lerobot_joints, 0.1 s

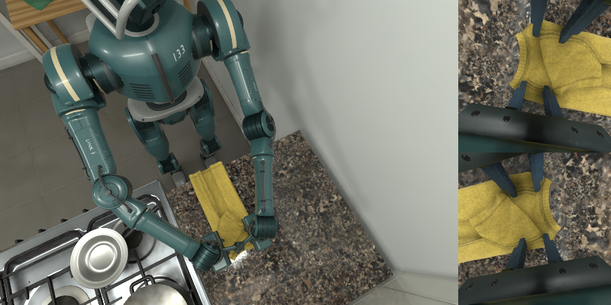R joints 73 6 -91 39 -85 67 -60, 597 -40 159, 1 26 -96, 100 0 1, 33. L joints 61 0 -49 37 47 -84 -64, 601 63 158, 1 -12 -99, -100 1 -1, 33. Torso joints 501. Base. Camera 601 -39 1124, -30 17 -94, 44 90 2
{"right_j1.pos": 72.8, "right_j2.pos": 5.9, "right_j3.pos": -91.0, "right_j4.pos": 38.9, "right_j5.pos": -85.3, "right_j6.pos": 66.5, "right_j7.pos": -60.1, "right_grip.pos": 30, "left_j1.pos": 60.9, "left_j2.pos": -0.3, "left_j3.pos": -48.7, "left_j4.pos": 36.6, "left_j5.pos": 47.0, "left_j6.pos": -83.7, "left_j7.pos": -64.3, "left_grip.pos": 30, "t1.pos": 500.6, "forward.pos": 0.0, "left.pos": 0.0, "turn_left.pos": 0.0}

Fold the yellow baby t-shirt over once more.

{"right_j1.pos": 72.5, "right_j2.pos": 6.3, "right_j3.pos": -91.3, "right_j4.pos": 39.9, "right_j5.pos": -85.6, "right_j6.pos": 66.0, "right_j7.pos": -59.0, "right_grip.pos": 24, "left_j1.pos": 60.0, "left_j2.pos": 0.1, "left_j3.pos": -48.9, "left_j4.pos": 37.8, "left_j5.pos": 46.8, "left_j6.pos": -83.6, "left_j7.pos": -63.8, "left_grip.pos": 24, "t1.pos": 500.1, "forward.pos": -0.2, "left.pos": -0.2, "turn_left.pos": 0.0}
